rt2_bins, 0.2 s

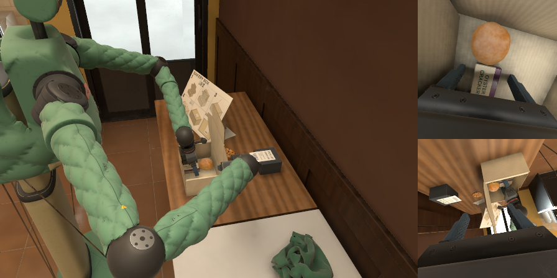R 629 -348 1054, 12 74 -66, -99 16 0, 84. L 573 -62 821, 21 -3 -98, -16 -99 0, 95. Base. Camera 199 -1155 1895, 30 73 -61, 93 -37 1

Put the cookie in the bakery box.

0 128 128 128 128 128 128 60 128 128 138 128 128 128 34 128 128 128
